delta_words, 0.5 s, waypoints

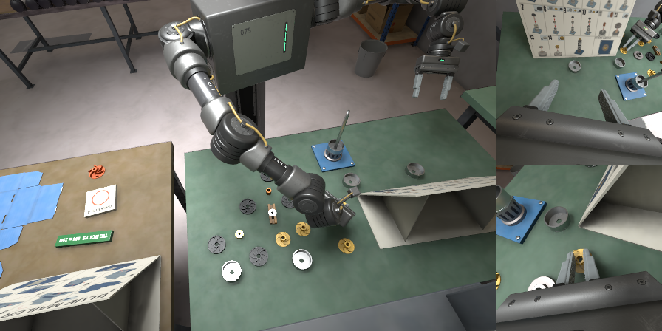R 277 766 379, 53 70 47, 66 0 -75, 16. L 587 575 685, -13 71 -69, -98 0 19, 76. Base. Camera 790, -4 81 58, 100 5 0

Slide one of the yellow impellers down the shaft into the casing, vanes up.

R right 4 up 142 away 72 cw 1 close 16 L right 0 B500500500
